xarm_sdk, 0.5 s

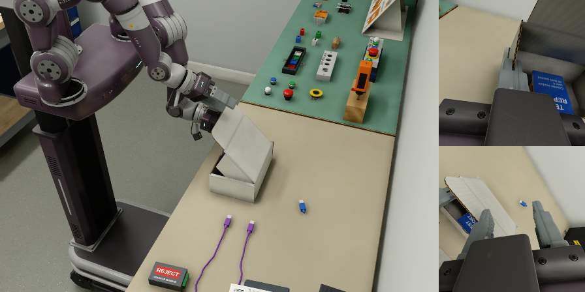R 490 -24 282, 76 30 -58, 65 -42 63, 58. L 497 85 115, 98 4 -18, 5 -100 4, 2. Base. Camera 855 -1011 1059, -27 70 -66, 93 36 0
right.set_servo_cartesian([490.3, -24.0, 282.3, 132.4, -30.8, 86.2])
right.set_gripper_position(522)
left.set_servo_cartesian([497.3, 85.4, 114.7, 168.5, -79.6, 14.2])
left.set_gripper_position(16)
base.move(0.0, 0.0, 0.0)

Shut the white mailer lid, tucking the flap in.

right.set_servo_cartesian([505.0, 14.6, 264.3, 130.8, -18.8, 102.8])
left.set_servo_cartesian([497.2, 85.7, 114.6, 166.6, -79.6, 16.0])
left.set_gripper_position(0)
base.move(0.1, -0.1, 0.0)
